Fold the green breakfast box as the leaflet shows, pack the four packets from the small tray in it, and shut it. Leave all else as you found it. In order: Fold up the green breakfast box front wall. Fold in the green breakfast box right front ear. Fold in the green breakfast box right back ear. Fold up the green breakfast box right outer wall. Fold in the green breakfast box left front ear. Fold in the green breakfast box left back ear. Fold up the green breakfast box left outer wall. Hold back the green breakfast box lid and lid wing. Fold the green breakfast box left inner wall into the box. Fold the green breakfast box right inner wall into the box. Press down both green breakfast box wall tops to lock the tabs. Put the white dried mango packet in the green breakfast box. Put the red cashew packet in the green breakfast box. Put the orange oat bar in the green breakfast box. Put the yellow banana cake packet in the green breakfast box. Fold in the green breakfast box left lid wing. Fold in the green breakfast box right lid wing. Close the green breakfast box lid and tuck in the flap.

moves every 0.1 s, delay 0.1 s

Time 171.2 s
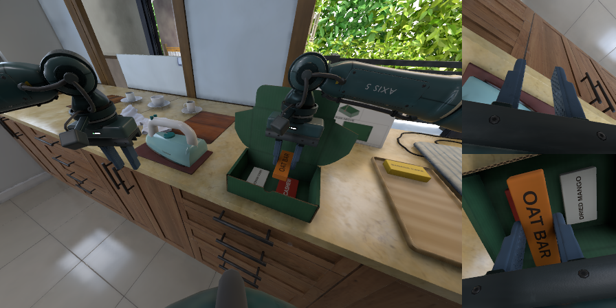C536 R527572333500600499410500544033e594528299 L433569326501600509400500503031e377528274 E500536

R471547524
R486541513
R495527505
R500516501
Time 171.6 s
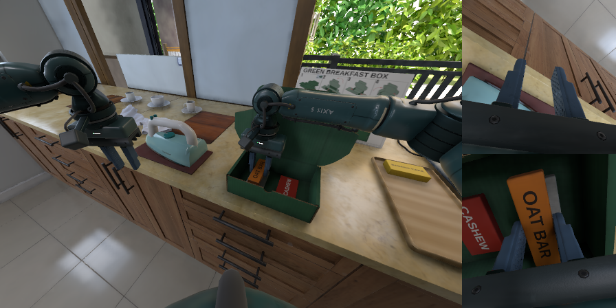C536 R519588339500600500410500544033e586534304 L433569326501600509400500503031e377528274 E500536

R500510500500500500514
R501505501
hold
R500500500
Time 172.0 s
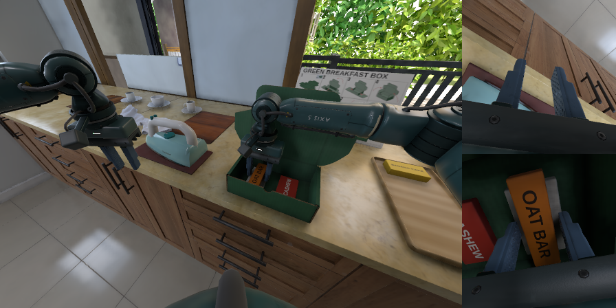C536 R519591339500600500410500544047e586536304 L433569327501600509400500503031e377528274 E500536

hold
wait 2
R506474496
R513449489500500500527
R526448479
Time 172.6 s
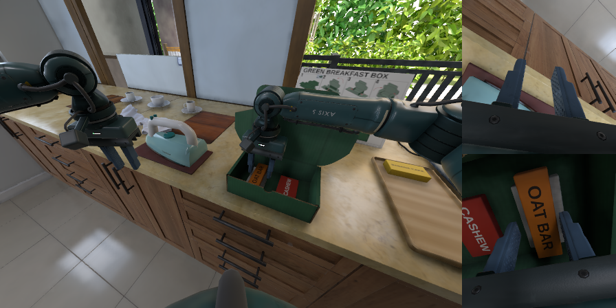C536 R522580337500600500410500544048e589531302 L433570326501600509400500503031e377528273 E500536

R539465471
R548480466e546494467
R552491463e549500461
R554498463499501500500e548506456
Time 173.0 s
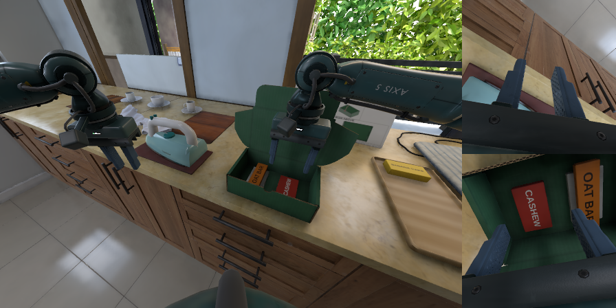C536 R541570323500600501410500544074e607528288 L433569326501600509400501503031e377528274 E500536

R556501466499504500500
R560503475499510500500
R563502485500516500500
R564502497499524499500
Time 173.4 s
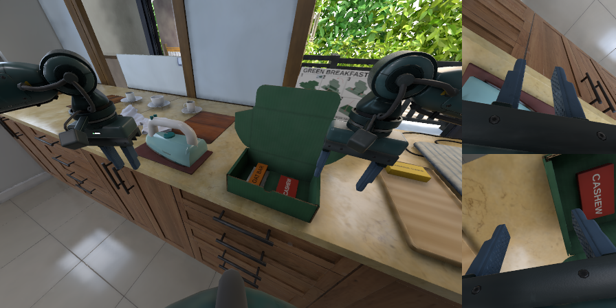C536 R566570313499600501417499556074e624534267 L433569327501600509400501503031e377528274 E500536

R564503508499530499500
R562503518499534499500
R559503525499536499500
R556503529499538499500e501500497
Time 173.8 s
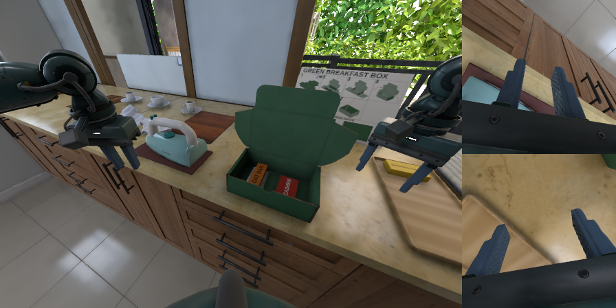C536 R592570319499600500453500588074e629539257 L433569327501600509400500503031e377528274 E500536

R555503531500538499500
R556504532500537499500
R557506533500536499500
R556509535500533498500
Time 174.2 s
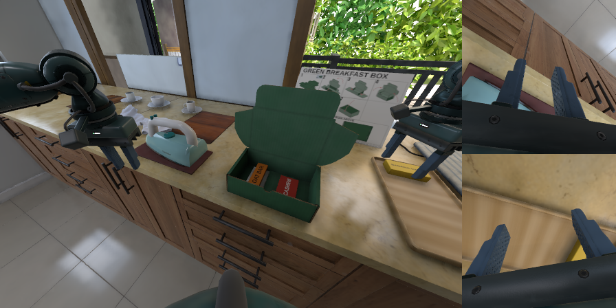C536 R616572332499600499506501600074e628538261 L433569326501600509400500503031e377528274 E500536

R553513536500529498500
R546516534500522498500
R539518530501515499500e482494532
R531516525501510499500e480493531
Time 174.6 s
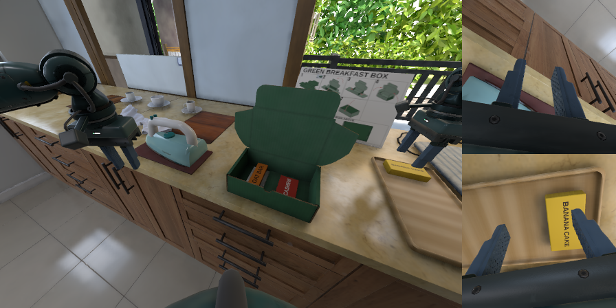C536 R635578346498600499538501592074e621537274 L433569326501600509400500503031e377528274 E500536

R518508515501505498500
R506503506
hold
hold
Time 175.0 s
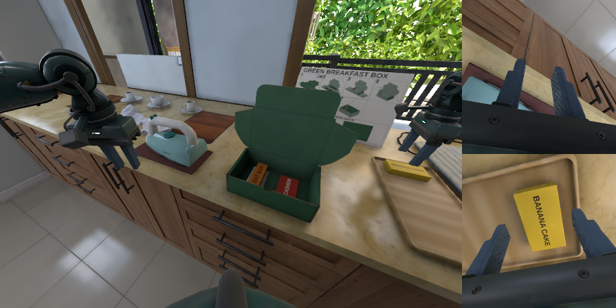C536 R640579350500600500542500591074e617535279 L433569327501600509400500503031e377528274 E500536

R506511497500500500497
R512521493
R512527493500501500496
R508526496
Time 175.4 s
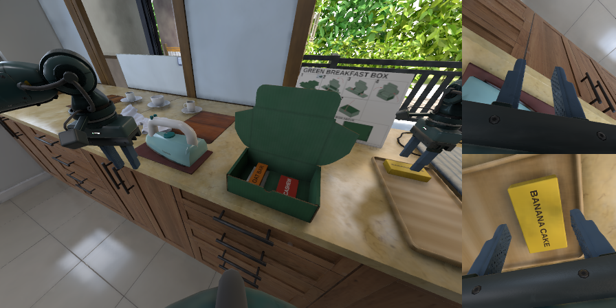C536 R643587348500600500543500590068e619539277 L433569327501600509400500503031e377528274 E500536

R503521498
R501514499500499500497
R500507500
R500502500500500500497
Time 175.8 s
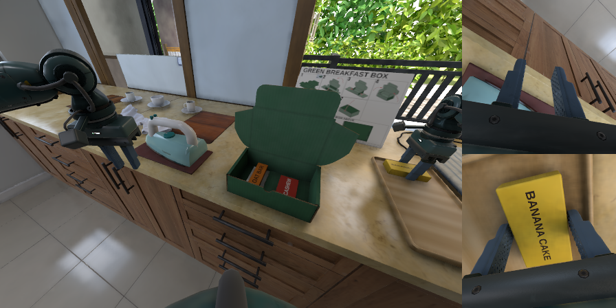C536 R644594348500600500542500591065e620541276 L433569326501600509400500503031e377528274 E500536

hold
R500500500500500500497
hold
R500500500500500500497
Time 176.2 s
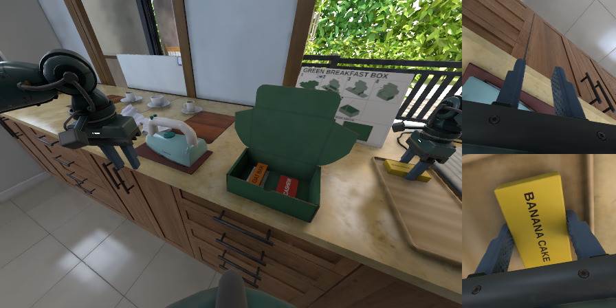C536 R644594348500600500542500591059e620541276 L433569326501600509400500503031e377528274 E500536

hold
R500500500500500500497
hold
R500498500500500500497
R501493501
R500485502500500500497
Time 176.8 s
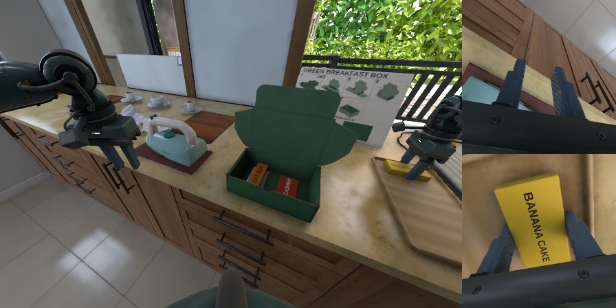C536 R644593348500600500542500591056e620541276 L433569326501600509400500503031e377528274 E500536

R497475503
R495469503
R497478501
hold
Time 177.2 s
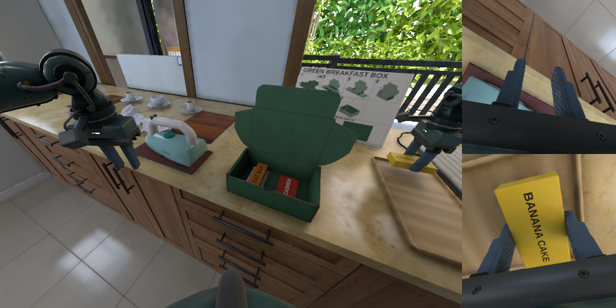C536 R643582349500600500542500591056e618537278 L433569327501600509400500503031e377528274 E500536

R500500500
hold
R497498498
R484488489500495500500
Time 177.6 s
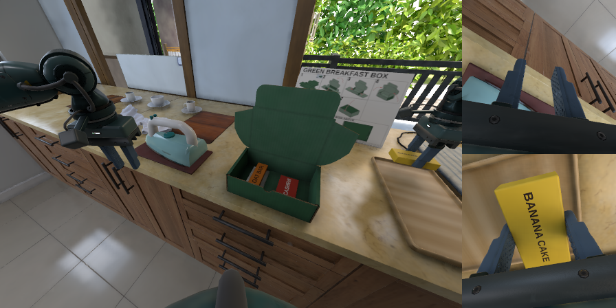C536 R643582349500600500542500591056e619537277 L433569326501600509400500503031e377528274 E500536

R470477478500489500500
R458474471500483500500
R448480468500475501500
R442487467500468501500
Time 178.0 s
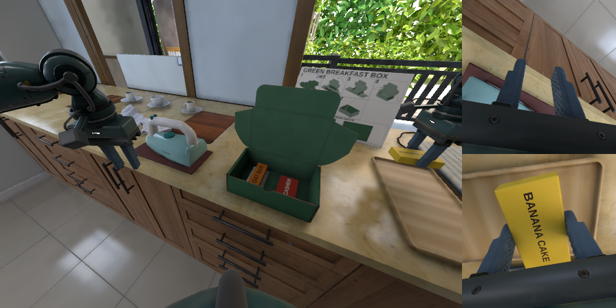C536 R629573339501600500524500597056e626536264 L433569327501600509400500503031e377528274 E500536

R440491466500464501500
R439495466499462501500e506501483
R438497467499461501500e503498490
R437498468499461501500
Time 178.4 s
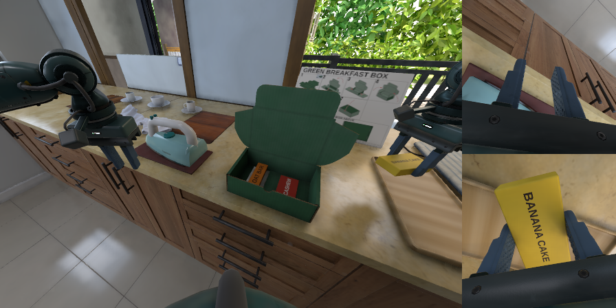C536 R604570325501600500471500596056e629537256 L433569327501600509400500503031e377528274 E500536

R436499470499461501500
R434499476499463502500
R432498483500465502500
R432498496500471501500e479481539
